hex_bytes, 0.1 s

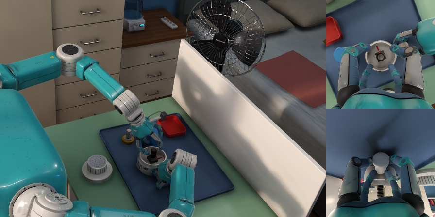R 133 1171 1093, -23 86 46, -91 -36 22, 32, tips 0 -23 123, 25 0 123, 0 22 122, -22 0 122. L 93 1082 1166, 51 86 4, 65 -36 -67, 59, tips 0 36 123, 36 0 123, 0 -37 123, -37 0 123. Base. Camera 2002, 7 62 78, 99 -12 0

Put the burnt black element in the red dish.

800800800800800800DDB8008008008008008008008008008008008007D47D7862800800800B238007D88067E0800804800825804824800806800800800
